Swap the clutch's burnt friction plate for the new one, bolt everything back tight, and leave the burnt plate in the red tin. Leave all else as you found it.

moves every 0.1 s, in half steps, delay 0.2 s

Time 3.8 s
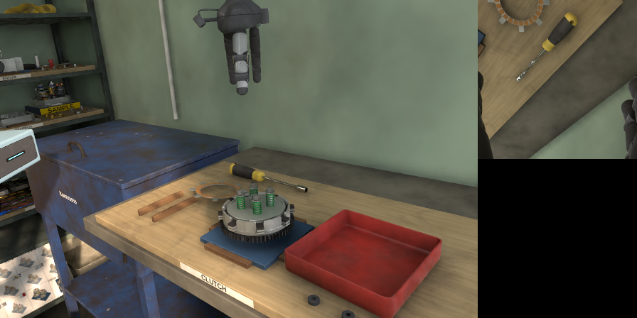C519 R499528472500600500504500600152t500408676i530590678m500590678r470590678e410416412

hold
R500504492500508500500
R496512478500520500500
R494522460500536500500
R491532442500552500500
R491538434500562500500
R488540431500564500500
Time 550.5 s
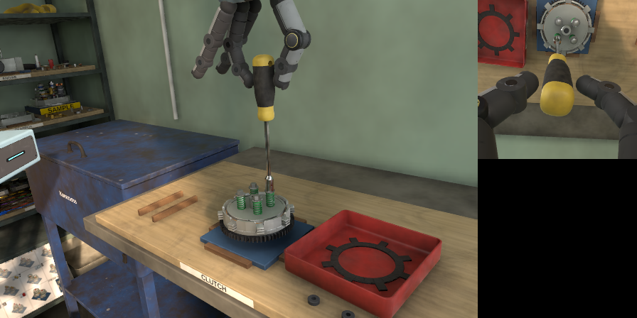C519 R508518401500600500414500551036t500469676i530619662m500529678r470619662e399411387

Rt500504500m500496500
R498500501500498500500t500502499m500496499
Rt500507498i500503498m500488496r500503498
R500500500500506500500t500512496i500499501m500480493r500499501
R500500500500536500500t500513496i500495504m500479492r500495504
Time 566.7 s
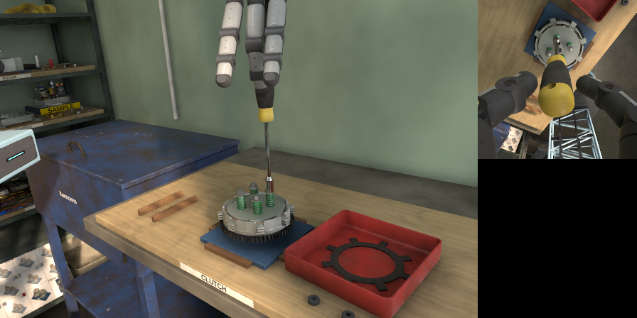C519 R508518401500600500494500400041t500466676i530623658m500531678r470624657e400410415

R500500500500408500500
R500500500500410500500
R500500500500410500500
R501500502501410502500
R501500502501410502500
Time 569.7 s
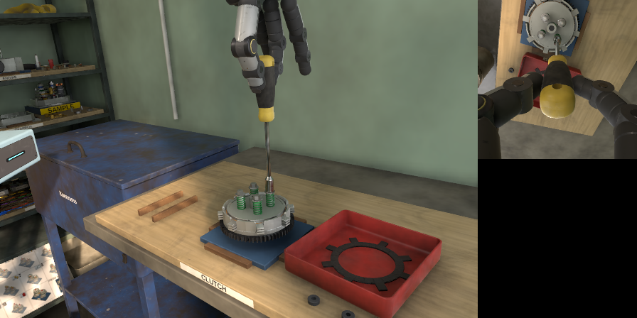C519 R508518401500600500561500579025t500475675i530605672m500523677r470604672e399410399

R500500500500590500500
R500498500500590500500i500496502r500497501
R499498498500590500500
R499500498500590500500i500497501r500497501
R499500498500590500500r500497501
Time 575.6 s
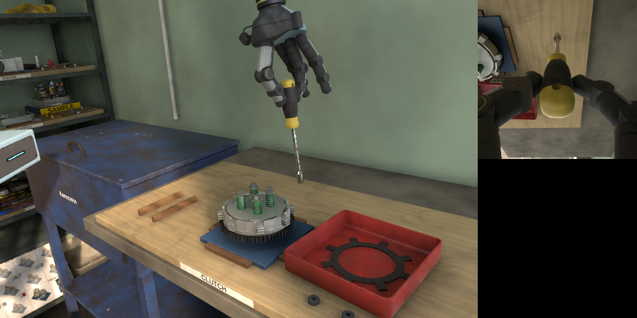C519 R523536450515598485568501573027t500474676i530595676m500524678r470594676e415420422

R460522535503500503500e492494502
R450526542506502505500
R443542548509502508500
R438556552509500510500
R441568549510500512500
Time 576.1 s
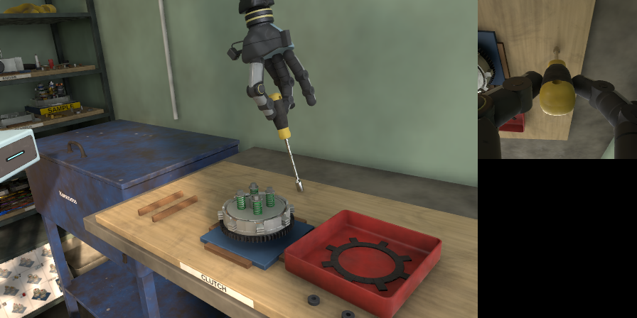C519 R514544459514598489566500576027t500474676i530595676m500524677r470594676e413419423

R447578545510500514500
R454588536510502514500
R462590532510502512500
R468588526509500510500
R477582519506500507500
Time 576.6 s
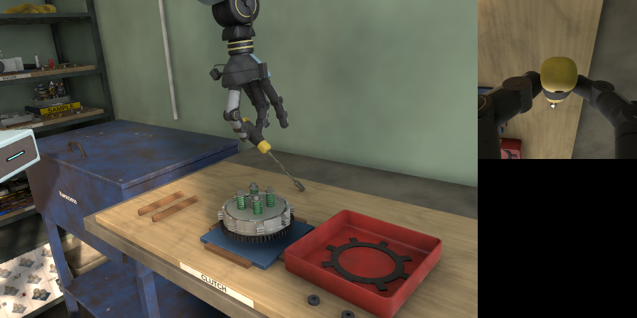C519 R500562471504600496566500575027t500473676i530595676m500524677r470594676e419424426

R484572511503500503500
R490558507
R495542504
R498528501
R500512500
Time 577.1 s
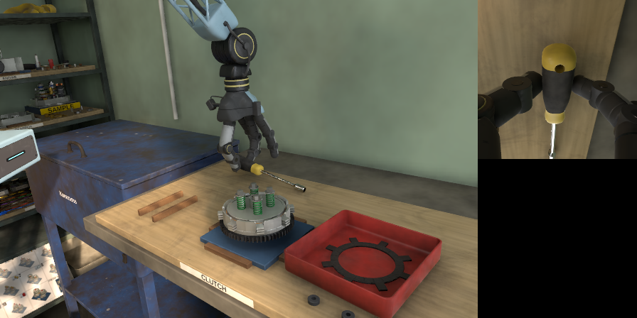C519 R495581475500600500565500576027t500474676i530594676m500524677r470594676e427431429

hold
hold
R500500500t500506498m500492498
Rt500502499m500497499
Rt500499500m500501500
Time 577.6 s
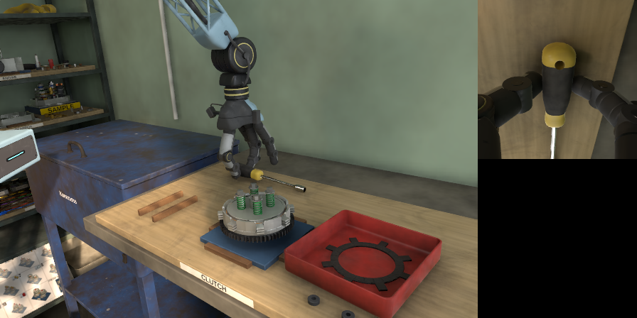C519 R495583475500600500566500576027t500473676i530594676m500524677r470594676e427432429

hold
Rt500499500
Rt500499500m500501500
Rt500497500m500503500
Rt500492500i500510495m500507500r500510495
Ri500517491r500519489
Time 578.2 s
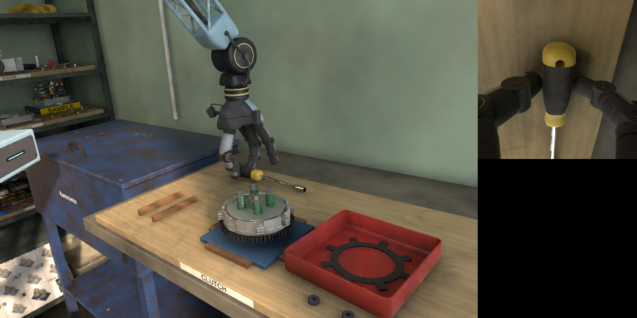C519 R495583475500600500566500576031t500472676i530594676m500526678r470594676e427432429

Ri500517490r500520488
Ri500516489m500502500r500519487
Ri500514489r500513491
Ri500511491r500509493
Ri500507494
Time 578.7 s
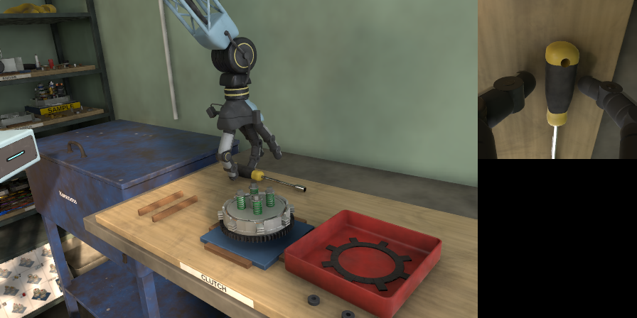C519 R495583475500600500566500576045t500464676i530615665m500533678r470618662e427432429

Ri500504497
Rr500503497
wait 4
R500502500
hold
hold
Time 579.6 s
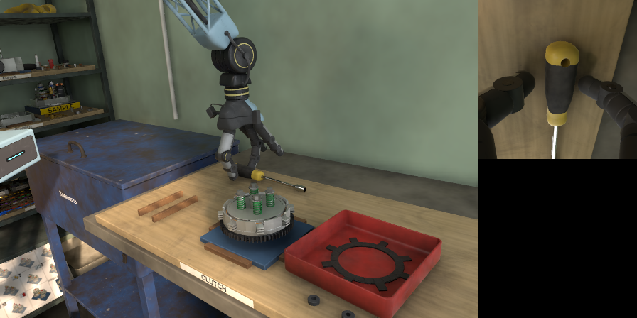C519 R495583475500600500566500576046t500464676i530625657m500533678r470622660e428432429

hold
R500492500
R500486500
R499476498
R499470498t500499499m500502500
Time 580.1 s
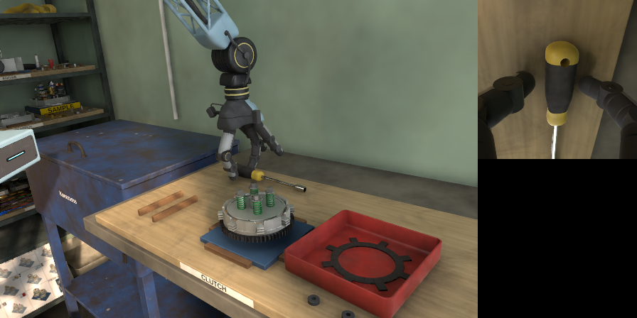C519 R495582475500600500566500576046t500464676i530625657m500533678r470622660e427431429

R500462500t500495499m500505500
R498456501t500492500m500509500
R491440497t500490500m500511500
R478426490t500488500m500512500
R459414483t500488500m500512500
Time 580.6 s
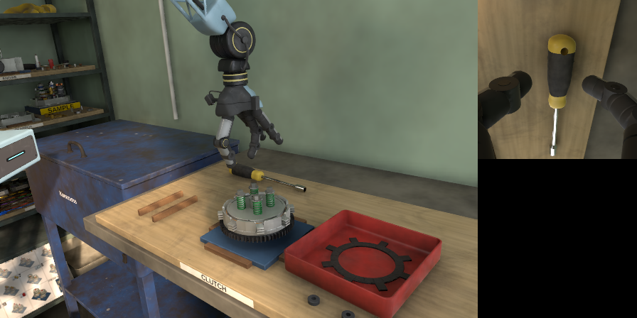C519 R494572475501600500566500576060t500458676i530625657m500541678r470622659e421426427

R446408478t500487500m500512500
R439404476t500487500m500511500
R441408476t500487500m500511500
R451426481t500488500m500511500
R465446487t500488500m500512500
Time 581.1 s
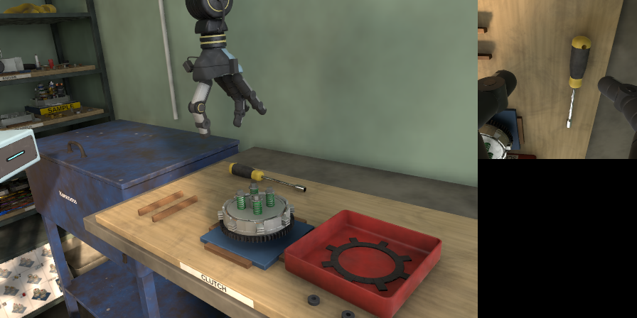C519 R481548469501600500565499576095t500440676i530625657m500558678r470622659e401411420

R481472493t500487500m500512500
Rt500487500m500512500
Rt500488500m500511500
Rt500489500m500511500
Rt500491501m500511500
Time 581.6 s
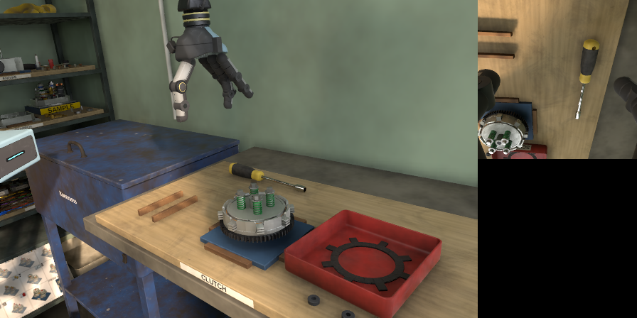C519 R477541468501600500565500576131t500422676i530625657m500576678r470622659e394407418

Rt500489500m500511500
hold
Rt500494499m500503500
hold
hold
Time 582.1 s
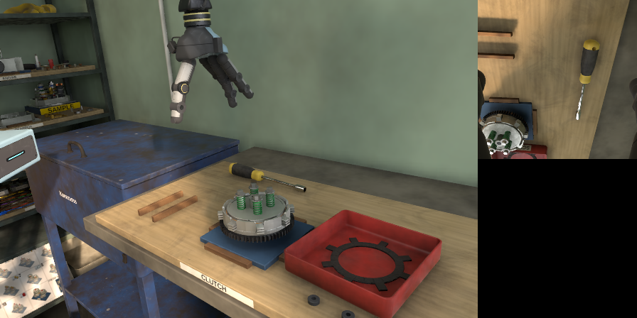C519 R476541468500600500565500576152t500408676i530625657m500591678r470622659e394407418

hold
hold
hold
hold
hold
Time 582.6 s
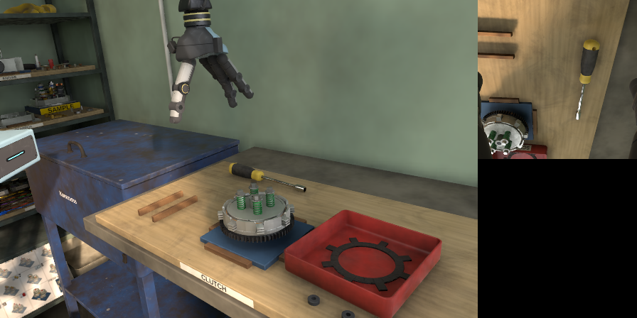C519 R476541468500600500565500576152t500407676i530625657m500591678r470622659e394407418

hold
hold
hold
hold
hold
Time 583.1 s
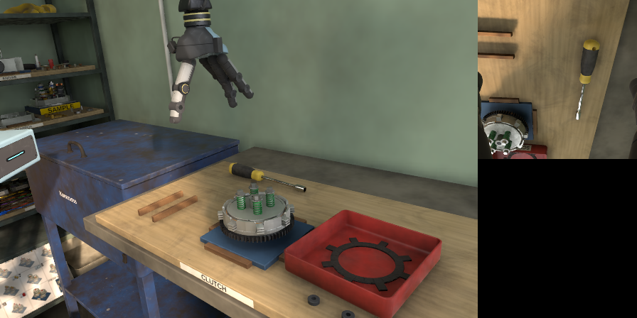C519 R476541468500600500565500576152t500407676i530625657m500591678r470622659e394407418

done
